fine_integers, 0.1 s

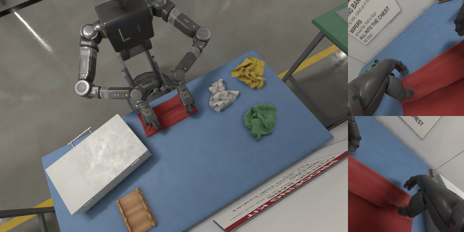R 598 -123 899, 15 0 -99, 99 1 15, 59, tips 15 11 125, 24 84 125, 6 85 125, -10 40 65, -21 39 59. L 602 88 898, 13 0 -99, -99 -1 -13, 50, tips 15 -15 124, 24 -80 125, 6 -80 125, -10 -40 65, -21 -39 59. Base. Camera 1054 -152 2019, -36 12 -92, 46 88 -6
59752,-12332,89860,21365,21496,1571,5880,1496,1086,12457,2394,8446,12519,643,8487,12531,-1016,4011,6538,-2089,3911,5940,60182,8765,89796,-21638,21457,-1432,4970,1536,-1549,12444,2350,-8002,12538,619,-8035,12534,-970,-4045,6547,-2132,-3904,5920,0,0,0

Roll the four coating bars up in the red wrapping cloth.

59949,-12331,89535,21365,21486,1574,6002,1542,930,12454,2396,8350,12518,644,8439,12500,-1023,4017,6538,-2127,3912,6022,60280,8741,89375,-21641,21466,-1431,4875,1536,-1349,12445,2450,-8002,12538,619,-7935,12534,-970,-4045,6647,-2113,-3900,5889,-11,3,0
